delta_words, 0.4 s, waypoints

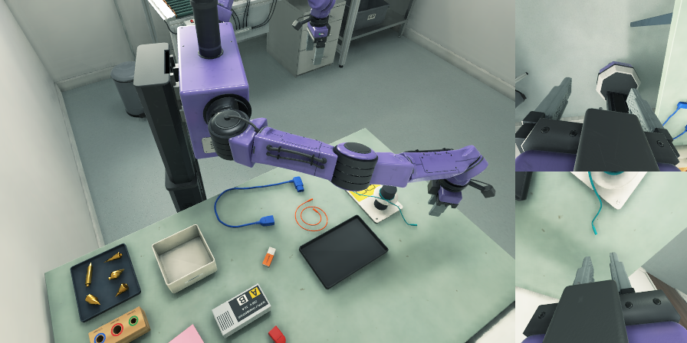R 539 810 505, 7 100 0, 26 -2 97, 30. L 220 672 1129, 0 100 0, 18 0 -98, 94. Base. Camera 921, 0 78 62, 100 0 0

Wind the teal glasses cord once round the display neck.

R right 7 up 54 near 5 tipaway 0 L left 1 down 1 away 1 B500500500
